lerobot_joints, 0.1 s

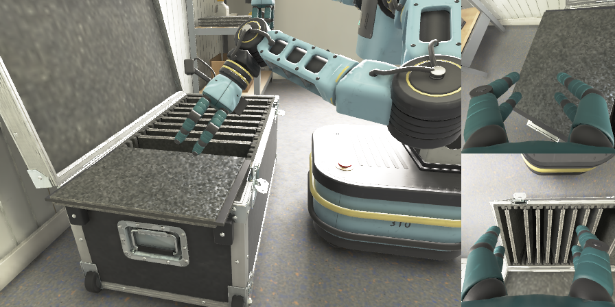R joints 101 44 -82 116 104 -101 -16, 393 -130 556, 0 0 -100, 0 100 0, 112, tips 19 -66 131, 19 66 131, -19 66 131, -19 -66 131. L joints 2 59 -11 130 18 -95 135, 460 397 415, 50 46 -74, 31 -89 -34, 56, tips 19 36 131, 19 -36 131, -19 -36 131, -19 36 131. Torso joints 178. Camera 265 900 642, 21 -88 -43, -98 -22 -3
{"right_j1.pos": 101.2, "right_j2.pos": 44.1, "right_j3.pos": -81.5, "right_j4.pos": 115.7, "right_j5.pos": 104.5, "right_j6.pos": -101.1, "right_j7.pos": -16.4, "right_grip.pos": 100, "right_thumb_x.pos": 18.6, "right_thumb_y.pos": -65.9, "right_thumb_z.pos": 131.1, "right_index_x.pos": 18.6, "right_index_y.pos": 65.7, "right_index_z.pos": 131.2, "right_middle_x.pos": -18.6, "right_middle_y.pos": 65.7, "right_middle_z.pos": 131.2, "right_ring_x.pos": -18.6, "right_ring_y.pos": -65.7, "right_ring_z.pos": 131.2, "left_j1.pos": 2.0, "left_j2.pos": 59.3, "left_j3.pos": -10.9, "left_j4.pos": 129.8, "left_j5.pos": 18.4, "left_j6.pos": -94.6, "left_j7.pos": 134.9, "left_grip.pos": 50, "left_thumb_x.pos": 18.6, "left_thumb_y.pos": 36.0, "left_thumb_z.pos": 131.0, "left_index_x.pos": 18.6, "left_index_y.pos": -35.9, "left_index_z.pos": 131.2, "left_middle_x.pos": -18.6, "left_middle_y.pos": -35.9, "left_middle_z.pos": 131.2, "left_ring_x.pos": -18.6, "left_ring_y.pos": 35.8, "left_ring_z.pos": 131.2, "t1.pos": 177.7}

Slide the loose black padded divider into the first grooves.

{"right_j1.pos": 101.2, "right_j2.pos": 44.2, "right_j3.pos": -81.5, "right_j4.pos": 115.7, "right_j5.pos": 104.5, "right_j6.pos": -101.0, "right_j7.pos": -16.5, "right_grip.pos": 100, "right_thumb_x.pos": 18.6, "right_thumb_y.pos": -65.8, "right_thumb_z.pos": 131.2, "right_index_x.pos": 18.6, "right_index_y.pos": 65.7, "right_index_z.pos": 131.2, "right_middle_x.pos": -18.6, "right_middle_y.pos": 65.7, "right_middle_z.pos": 131.2, "right_ring_x.pos": -18.6, "right_ring_y.pos": -65.7, "right_ring_z.pos": 131.2, "left_j1.pos": 25.5, "left_j2.pos": 46.4, "left_j3.pos": -33.6, "left_j4.pos": 118.7, "left_j5.pos": 8.2, "left_j6.pos": -111.2, "left_j7.pos": 129.8, "left_grip.pos": 50, "left_thumb_x.pos": 18.6, "left_thumb_y.pos": 36.1, "left_thumb_z.pos": 131.0, "left_index_x.pos": 18.6, "left_index_y.pos": -36.2, "left_index_z.pos": 131.2, "left_middle_x.pos": -18.6, "left_middle_y.pos": -36.2, "left_middle_z.pos": 131.2, "left_ring_x.pos": -18.6, "left_ring_y.pos": 36.1, "left_ring_z.pos": 131.2, "t1.pos": 177.7}
